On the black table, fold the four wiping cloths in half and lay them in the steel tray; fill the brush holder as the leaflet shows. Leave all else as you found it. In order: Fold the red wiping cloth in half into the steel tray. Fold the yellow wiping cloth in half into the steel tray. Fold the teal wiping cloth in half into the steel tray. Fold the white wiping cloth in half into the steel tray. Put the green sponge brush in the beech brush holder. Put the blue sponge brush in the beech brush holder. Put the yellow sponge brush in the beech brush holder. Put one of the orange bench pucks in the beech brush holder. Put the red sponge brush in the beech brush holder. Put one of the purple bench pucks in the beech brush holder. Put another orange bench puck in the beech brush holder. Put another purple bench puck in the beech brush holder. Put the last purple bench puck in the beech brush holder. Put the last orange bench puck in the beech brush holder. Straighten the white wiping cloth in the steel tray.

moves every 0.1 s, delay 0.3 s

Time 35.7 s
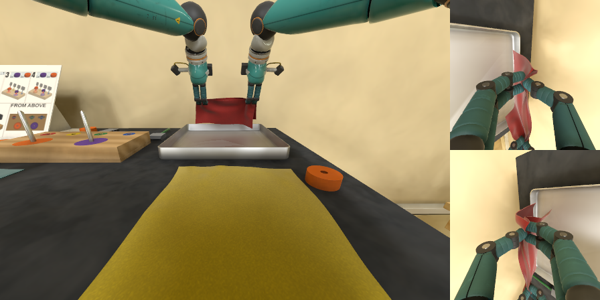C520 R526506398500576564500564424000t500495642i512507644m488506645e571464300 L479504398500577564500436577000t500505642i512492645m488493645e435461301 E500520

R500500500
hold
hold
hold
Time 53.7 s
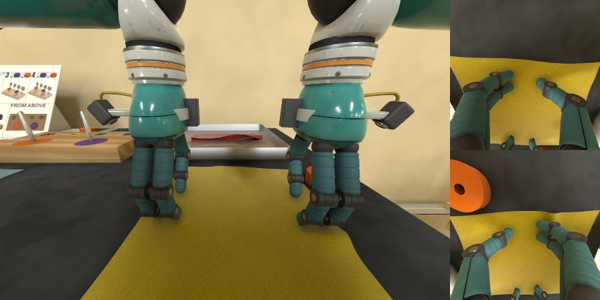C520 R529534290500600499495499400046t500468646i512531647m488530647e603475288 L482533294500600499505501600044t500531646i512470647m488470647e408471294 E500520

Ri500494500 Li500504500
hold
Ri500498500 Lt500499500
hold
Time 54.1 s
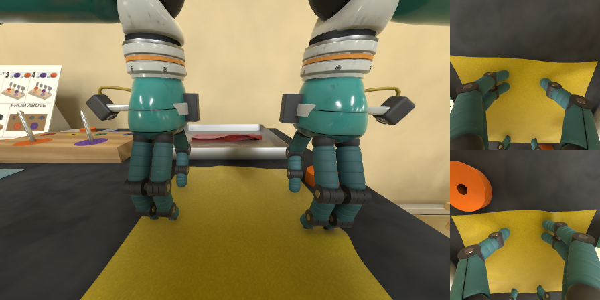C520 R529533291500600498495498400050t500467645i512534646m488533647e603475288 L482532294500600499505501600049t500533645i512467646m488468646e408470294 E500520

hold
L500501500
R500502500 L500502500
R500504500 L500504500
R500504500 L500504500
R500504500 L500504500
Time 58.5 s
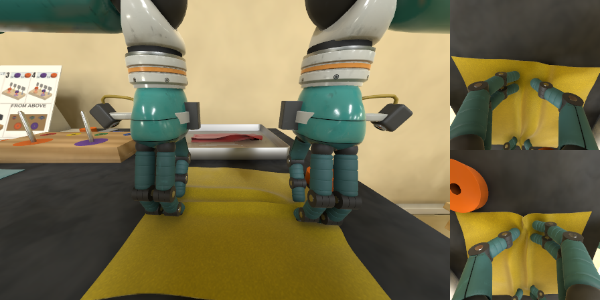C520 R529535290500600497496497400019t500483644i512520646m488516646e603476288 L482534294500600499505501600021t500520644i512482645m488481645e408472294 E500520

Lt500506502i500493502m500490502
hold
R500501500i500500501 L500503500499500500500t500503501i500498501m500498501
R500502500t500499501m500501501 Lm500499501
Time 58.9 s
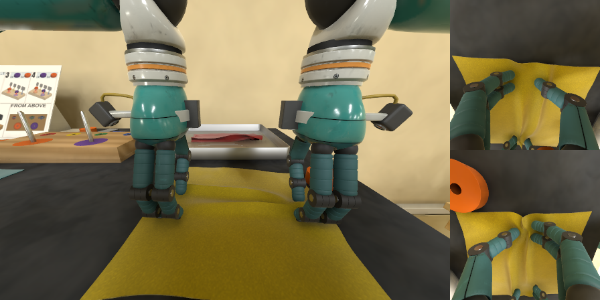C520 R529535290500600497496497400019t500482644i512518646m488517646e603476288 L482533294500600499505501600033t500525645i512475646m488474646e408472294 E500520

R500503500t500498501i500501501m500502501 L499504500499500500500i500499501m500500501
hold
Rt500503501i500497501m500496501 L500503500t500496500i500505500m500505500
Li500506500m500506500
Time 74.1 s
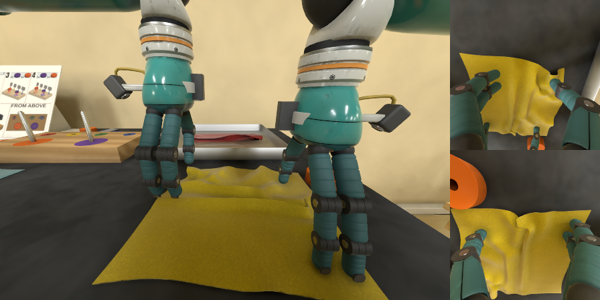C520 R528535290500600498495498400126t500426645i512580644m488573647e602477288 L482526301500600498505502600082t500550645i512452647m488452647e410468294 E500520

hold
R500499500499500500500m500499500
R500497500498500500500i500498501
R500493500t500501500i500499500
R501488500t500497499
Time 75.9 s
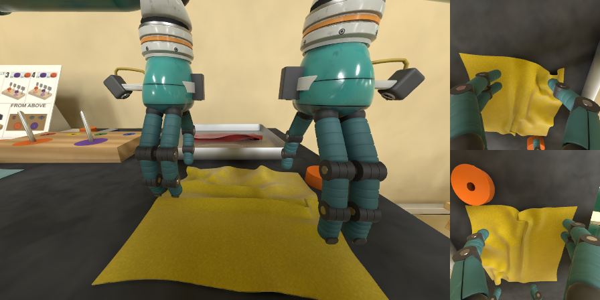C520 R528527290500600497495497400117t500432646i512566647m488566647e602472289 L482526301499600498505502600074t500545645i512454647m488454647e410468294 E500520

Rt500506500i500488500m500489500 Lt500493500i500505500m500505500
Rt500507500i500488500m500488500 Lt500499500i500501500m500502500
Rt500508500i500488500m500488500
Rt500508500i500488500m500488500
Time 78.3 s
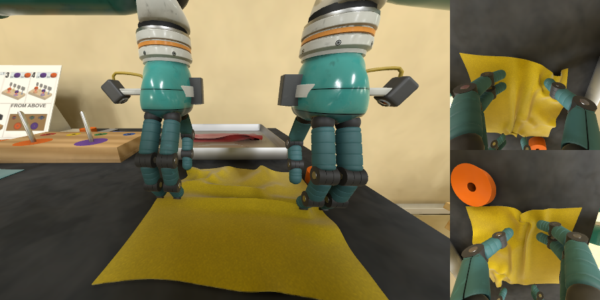C520 R528530291500600498495498400038t500472645i512527647m488527647e602474288 L482528299500600498505502600063t500541645i512461647m488461647e409470294 E500520

R500505500 L500505501
hold
hold
hold
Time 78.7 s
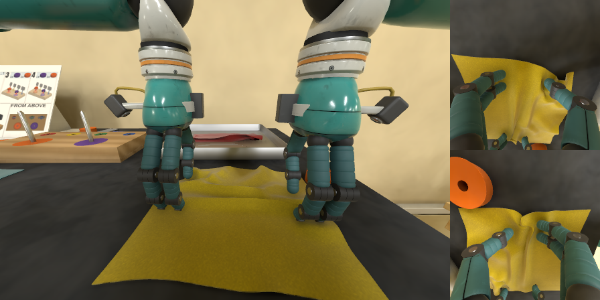C520 R528534291500600498495498400038t500472645i512527647m488527647e602476288 L482532299500600498505502600063t500541645i512461647m488461647e409471294 E500520

hold
R500502500 L500502500
R500503500 L500503500
R500503500 L500503499
R500503500 L500503500
L500503500
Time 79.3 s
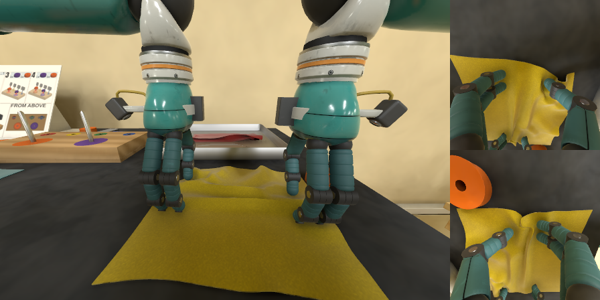C520 R528534291500600498495498400038t500472645i512527647m488527647e602476288 L482533299500600498505502600063t500541645i512461647m488461647e409472294 E500520

L500504500
R500503501m500501500
Li500499500
hold
Lm500499500
Ri500500501
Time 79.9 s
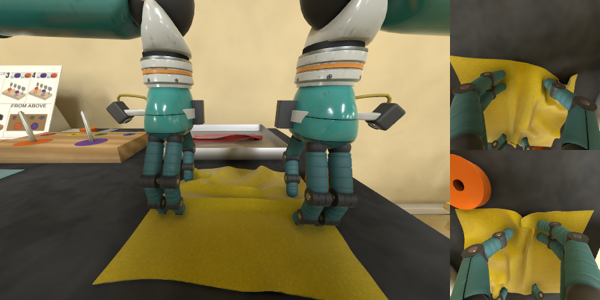C520 R528535291500600498495498400038t500472645i512527646m488527646e602477288 L482534299500600498505502600063t500541645i512461646m488461647e409473294 E500520

Lt500500501
Rt500505500i500496500m500496500 Lt500495500i500505500m500505500
L500503500
Ri500495500m500496500
R500503500t500505500m500495500 L500503500t500495500i500505500m500505500
Rt500505500i500499500m500495500 Lt500495500
Rt500505500 Li500500501m500501500
Rt500506500m500495500 Lt500495500
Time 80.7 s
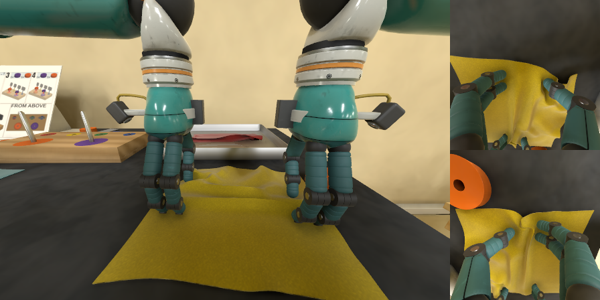C520 R528535291500600498495498400033t500475646i512527647m488523646e602477288 L482533299500600498505502600060t500539645i512462646m488462646e409473294 E500520

R500502500t500506499m500495500
Rt500507499i500499500 L500502500t500495500
R500503499t500507499m500495500 Lt500495500
Rt500505500m500495500 L500503499t500495500
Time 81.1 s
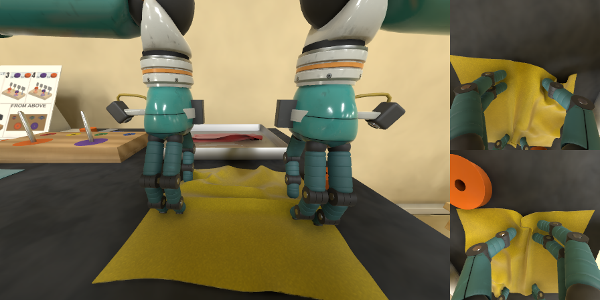C520 R528535291500600498495498400028t500478646i512528647m488518647e602477288 L482533299500600498505502600058t500537646i512462647m488462647e409472294 E500520

Rt500505500i500501500m500495500 Lt500495500
Rt500505500m500498500 Lt500495500
Rt500505500m500500499 Lt500495500
Rt500505500 Lt500494500
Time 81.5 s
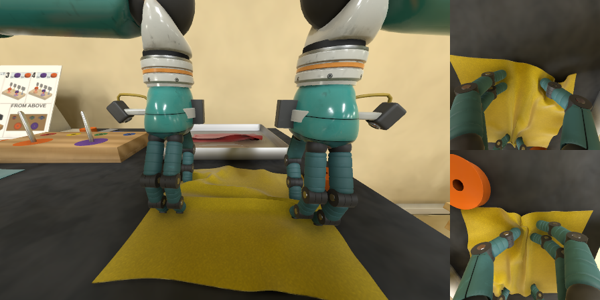C520 R528535291500600498495498400019t500484645i512526646m488516647e602477288 L482533299500600498505502600055t500534646i512462647m488462647e409472294 E500520

R500503501t500505500
Rt500505500 Lt500494499i500500499
R500503499500500500500t500505500m500501501 Lt500494499
Rt500506499 Lt500494499
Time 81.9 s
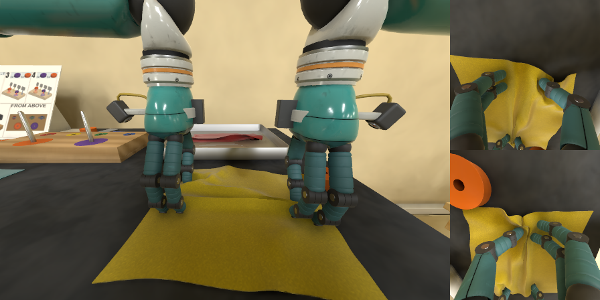C520 R528535291500600498495498400015t500489646i512528646m488516646e602477288 L482533299500600498505502600053t500532646i512461647m488462647e409472294 E500520

Rt500506499
R500503498t500507499
Rt500503499i500499500m500498500
Rt500505498i500496500m500495499 Lt500494499
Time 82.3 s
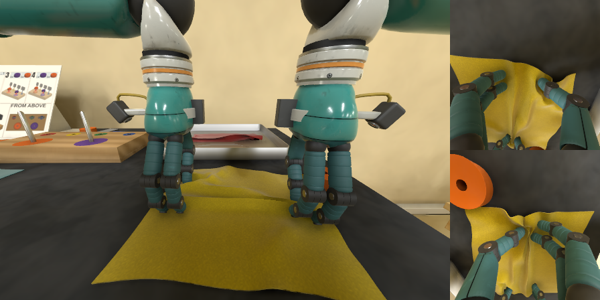C520 R528535292500600499495499400013t500492646i512528646m488517647e602476288 L482533300500600499505501600051t500530646i512461646m488462646e409472294 E500520

Rt500508496i500493499m500492498
R500503499 Lt500495500
Rt500506497 Lt500495500m500499500
Ri500495499 L500504499
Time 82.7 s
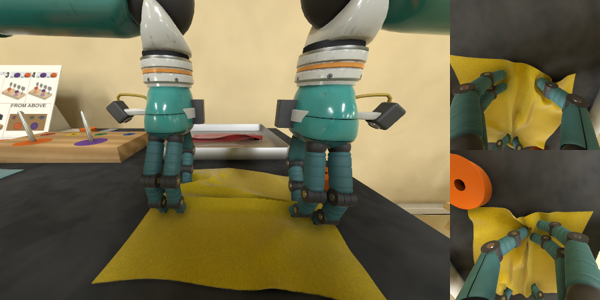C520 R528535291500600498495498400007t500497645i512526646m488515646e602477288 L482533299500600499505501600049t500528646i512461646m488462646e409472294 E500520

Lt500495500
Rt500505497 L499503499t500495500
R500503502m500494498 Lt500494500
hold
L500504498t500493499
Rt500505498 Lt500493499
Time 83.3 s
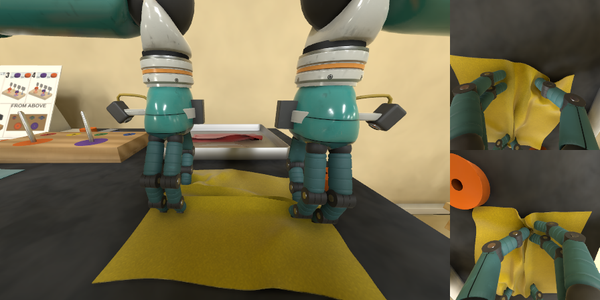C520 R528535291500600498495498400002t500499644i512522645m488514646e602477288 L482533300501600499505501600046t500525646i512461646m488462646e409472294 E500520

Lt500493499
Lt500493499
L499503498t500493499
Lt500493499
L499504498t500494499
Lt500494499
hold
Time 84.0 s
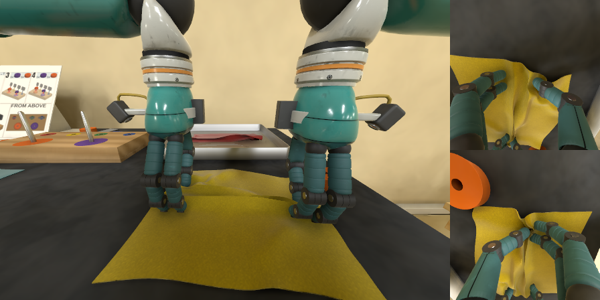C520 R528535291500600498495498400002t500499644i512522645m488514646e602477288 L483533300501600499505501600041t500520646i512461646m488462646e409472294 E500520

L499503498
R500503501 Lt500494500
hold
L499504498t500494500
Lt500493499
L499504498t500492499
hold
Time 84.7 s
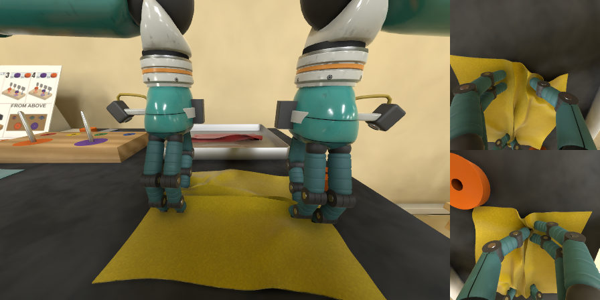C520 R528535291500600498495498400002t500499644i512522645m488514646e602477288 L482533300501600499505501600037t500516647i512461646m488462646e409472294 E500520

Lt500492499
Lt500492499
R500502501 L499504497t500492499
Lt500491498
L499503497t500491498
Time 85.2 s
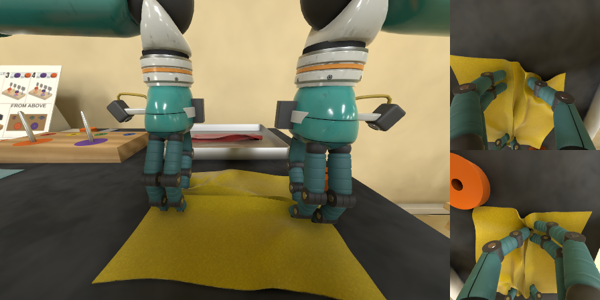C520 R528535291500600498495498400002t500499644i512522645m488514646e602477288 L482533300501600499505501600033t500512647i512461646m488462646e409472294 E500520

R500503501 Lt500495497i500502500m500502500
L500503499t500494497i500505500m500505500
L500503500t500493496i500508500m500508500
hold
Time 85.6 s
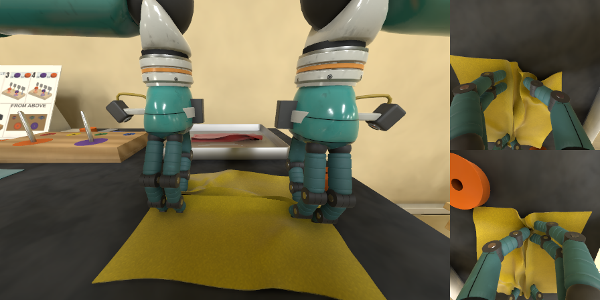C520 R528535291500600498495498400002t500499644i512522645m488514646e602477288 L482533299500600499505501600026t500505646i512462646m488462646e409472294 E500520

L500503501
Lt500498499m500506499
Li500505500
Lt500499500
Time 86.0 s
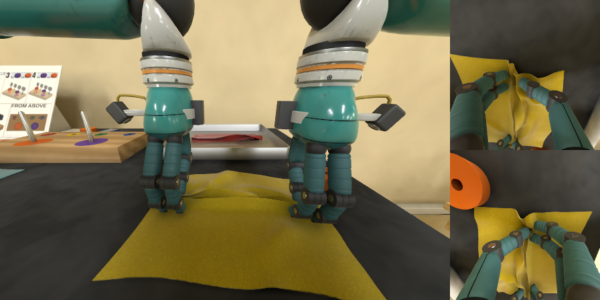C520 R528535291500600498495498400002t500499644i512522645m488514646e602477288 L482534299500600497505503600016t500498642i512466646m488465646e409473294 E500520

Lt500499500m500504500
Lt500498500i500506499
Lm500502500
Lt500498500i500507500
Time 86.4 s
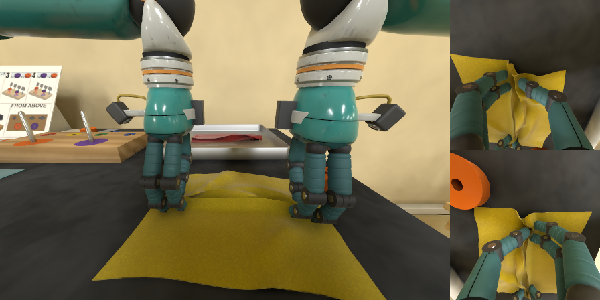C520 R528535291500600498495498400002t500499644i512522645m488514646e602477288 L482534299500600497505503600012t500497642i512466646m488470646e409473294 E500520

Li500507500m500502500
hold
Lt500499500m500503500
hold
Li500507500
Rt500511494i500493499m500488497 Lt500493496i500513498m500507498
Rt500519488i500486496m500482493 L500502502t500486490i500520496m500514496
R500502501t500521486i500484495m500480492 Lt500484489i500523495m500516496
Rt500521486i500485495m500479492 L500501502t500488491m500514496
R501501502 Lt500489492i500516496m500514496
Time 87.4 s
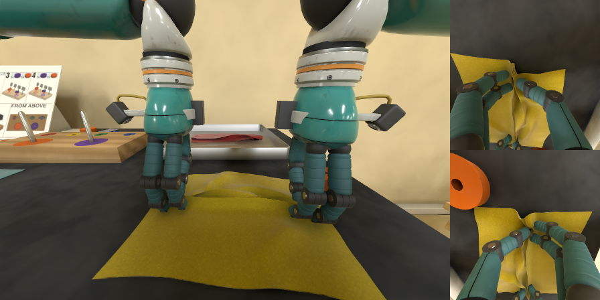C520 R528535291500600498495498400000t500500644i512521645m488514646e602477288 L482534299500600497505503600003t500492641i512469646m488475645e409473294 E500520

hold
R501502501 L500502501m500514496
Rm500479491
hold
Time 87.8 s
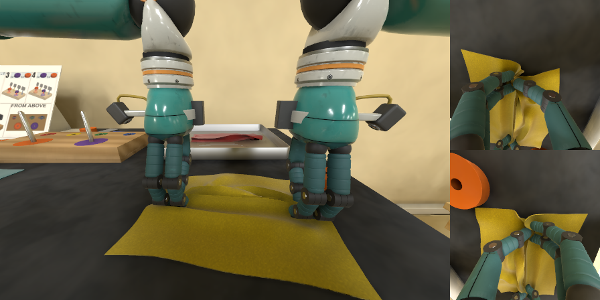C520 R528535291500600498495498400000t500502643i512516644m488513646e602477288 L482534299500600498505502600000t500491640i512476645m488478645e409473294 E500520

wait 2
R500497501 L500497501
R500492501 L500492501
R500486500 L500485500i500514496
R500481499 L500480499m500514496
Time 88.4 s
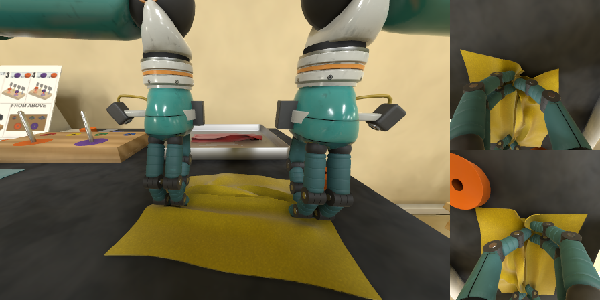C520 R528535291500600498495498400000t500502643i512516644m488513646e602477288 L482534299500600498505502600000t500491641i512477645m488478645e409473294 E500520

R500478500 L500478500500499500500
R500479500 L500479500
R500479500 L500480501
R500479501 L500479501
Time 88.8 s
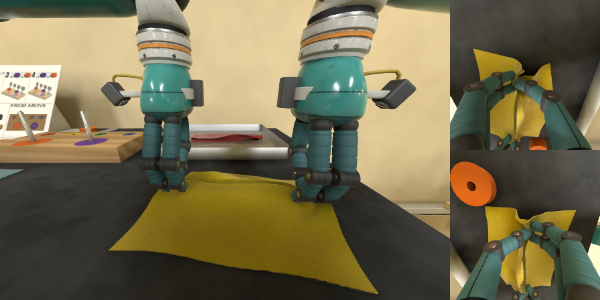C520 R528528291500600498495498400000t500502643i512515644m488513646e602474288 L482527299500600498505502600000t500491641i512477645m488478645e409470294 E500520

R501480503 L500479502
R501480504 L500480503i500514495
R500480505 L500481503
R500480506 L500481504
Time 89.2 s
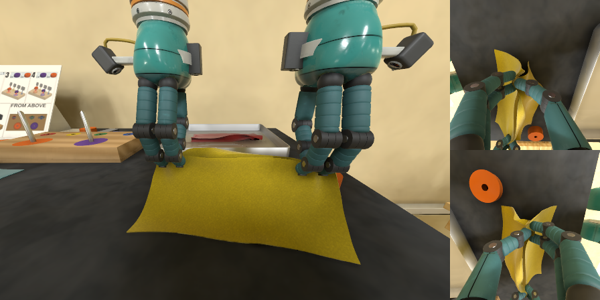C520 R528518292500600498495498400000t500502643i512515644m488513646e602467289 L482516300501600498504502600000t500492641i512478645m488479645e409463294 E500520

R501481507 L500481505
R501481509 L501481506
R501482509 L501481506
R500481509 L500481506
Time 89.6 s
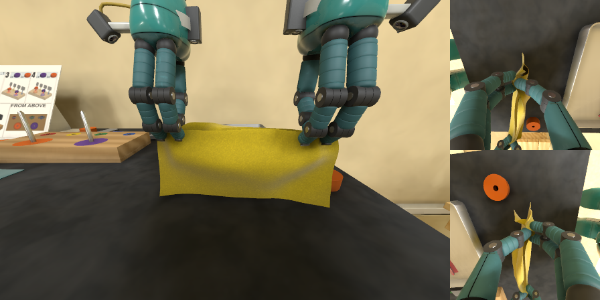C520 R528510294500600498495498400000t500502643i512515644m488513646e602463289 L482509301501600498504502600000t500491641i512478645m488479645e410460294 E500520

R500481509 L500481506
R500482509e497487500 L500482506
R501485508e498486499 L501485504
R501490505e501489498 L501490503
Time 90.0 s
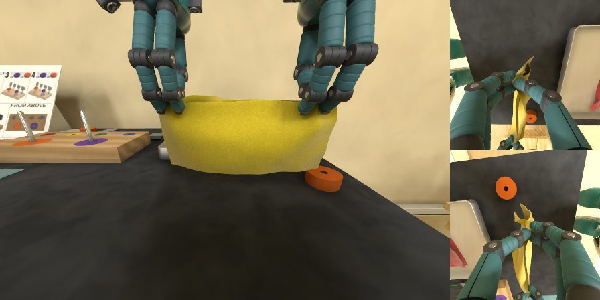C520 R528500299500600498495498400000t500502643i512515644m488513646e600458289 L483499304501600498504502600000t500491641i512478645m488478645e411455294 E500520

R500495502 L500495502
R500498501
hold
hold
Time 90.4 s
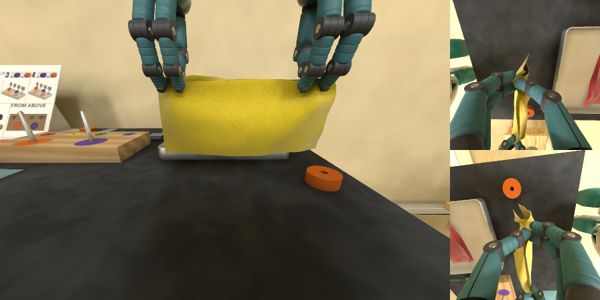C520 R529496301500600498495498400000t500502643i512515644m488513646e600454289 L483494305501600498505502600000t500492641i512478645m488479645e412452294 E500520

hold
hold
hold
hold
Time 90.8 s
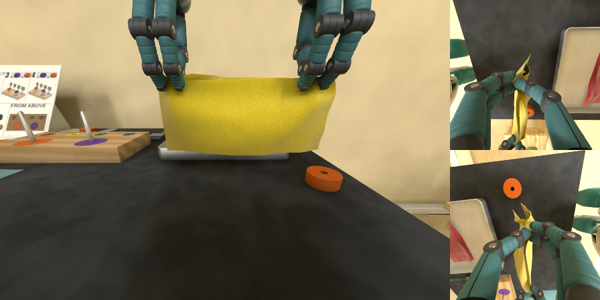C520 R529496301500600498495498400000t500502643i512515644m488513646e600454289 L483494305501600498505502600000t500491641i512478645m488479645e412452294 E500520

hold
Lm500514495
R500500502 L500500501
R499500507502500500500 L499500506501500500500
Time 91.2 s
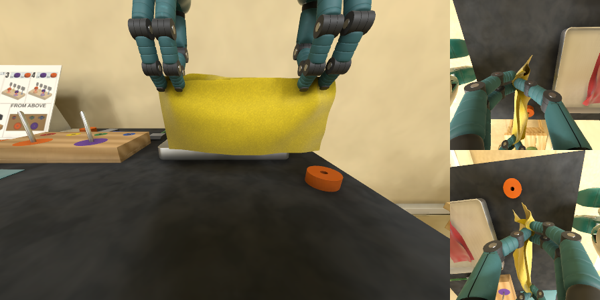C520 R529496301500600498495498400000t500502643i512515644m488513646e600454289 L483494305501600498504502600000t500491640i512478645m488478645e412452294 E500520

R499501513503499500500 L499500512503500500500
R498501521505499500500 L498501519505499500500
R498501526507499500500 L498501525507499500500
R498500528507499500500 L498501527508499500500
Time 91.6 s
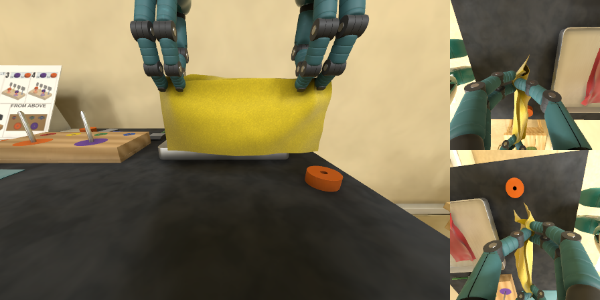C520 R528496303500600500495500400000t500502643i512515644m488513646e600454289 L483494307501600499504501600000t500492641i512478645m488479645e412452294 E500520

R498500529507499499500 L498500526507499500500
R498501529508499499500 L498500526507499500500
R497501528508499500500 L497501526508499500500
R498501528507499500500 L498501526508499500500
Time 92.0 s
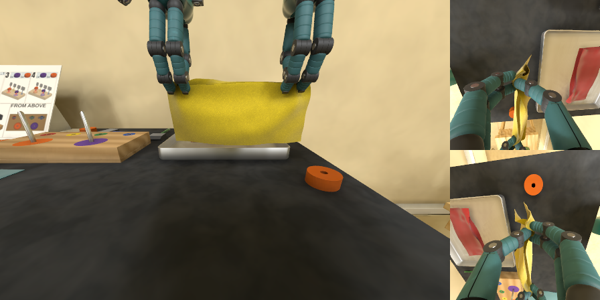C520 R528496316500599510497510401000t500502643i512515644m488513646e597455291 L482495319500599510503490599000t500491641i512478645m488478645e412452294 E500520

R498501528507499500500e495497502 L498501526507499500500
R498501528507499500500 L498502526507499500500
R498501528507499500500 L498502526507499500500e501498500
R498502528507499500500 L498503526507499500500
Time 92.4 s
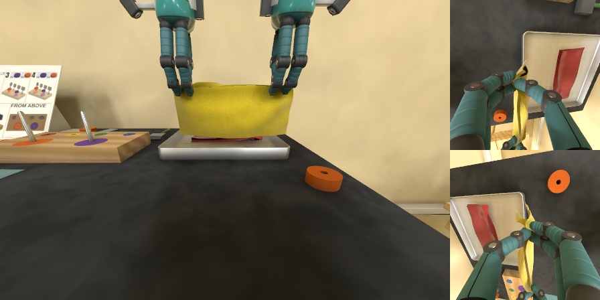C520 R527497328501598520499520402000t500502643i512515644m488513646e595455292 L481495330500598520501480598000t500492641i512478645m488479645e413453294 E500520

R499503528507499500500 L498503527507499500500
R499505528507500500500 L499505527507500500500
R499506528507500500500 L500506527506500500500
R500507527506500500500 L499507526506500500500
